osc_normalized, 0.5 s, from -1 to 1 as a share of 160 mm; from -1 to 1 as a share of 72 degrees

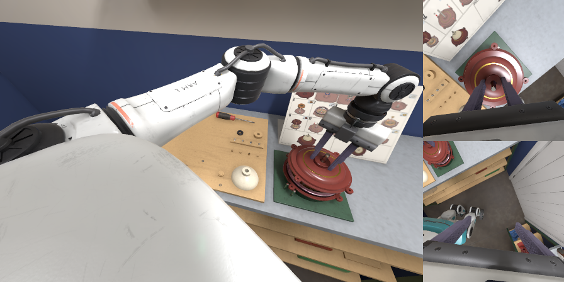R 273 -379 430, 0 0 -100, 0 -100 0, 128. L 594 58 122, 0 0 -100, -3 -100 0, 46. Base. Head 49 46. Camera 123 61 527, 45 53 -72, 76 -65 0

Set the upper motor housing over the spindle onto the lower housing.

[0.000, 0.000, 0.000, 0.000, 0.000, 0.000, -1.00, -0.003, 0.003, -0.227, 0.000, 0.000, 0.000, 0.44, 0.000, 0.000, 0.000, 0.000, 0.000]
